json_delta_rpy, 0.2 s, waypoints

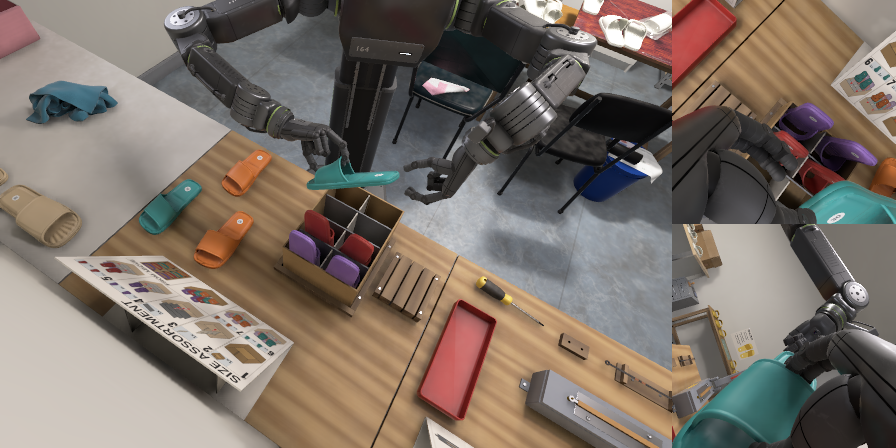R 533 -141 1134, 60 50 -62, -4 79 61, 48, tips 13 11 104, 20 73 105, 5 69 105, -9 36 47, -18 35 42. L 608 3 1199, -31 -80 -51, -59 -26 76, 30, tips 13 -18 105, 20 -61 106, 6 -61 105, -8 -34 55, -18 -33 49. Base. Camera 1003 -183 1690, -51 9 -86, -1 99 11

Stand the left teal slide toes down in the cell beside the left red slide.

{"right": {"position": {"x": -0.1, "y": 0.1, "z": 0.2}, "grip": 0.41, "thumb": {"thumb_x": 0.0, "thumb_y": 12.0, "thumb_z": -1.0}, "index": {"index_x": -1.2, "index_y": -7.2, "index_z": 0.1}, "middle": {"middle_x": -0.1, "middle_y": -2.5, "middle_z": -0.2}, "ring": {"ring_x": -0.2, "ring_y": -0.2, "ring_z": 0.2}, "little": {"little_x": 0.3, "little_y": 0.0, "little_z": 0.0}}, "left": {"position": {"x": -10.3, "y": -21.3, "z": -6.3}, "rotation": {"roll": 1.9, "pitch": -3.1, "yaw": -0.1}, "thumb": {"thumb_x": -0.7, "thumb_y": -0.3, "thumb_z": 0.0}, "middle": {"middle_x": 0.0, "middle_y": 0.1, "middle_z": 0.0}, "ring": {"ring_x": -0.1, "ring_y": 0.0, "ring_z": -0.5}, "little": {"little_x": -0.3, "little_y": -0.1, "little_z": -0.2}}, "base": {"forward": 0.2, "left": -0.1, "turn_left": 0.0}}
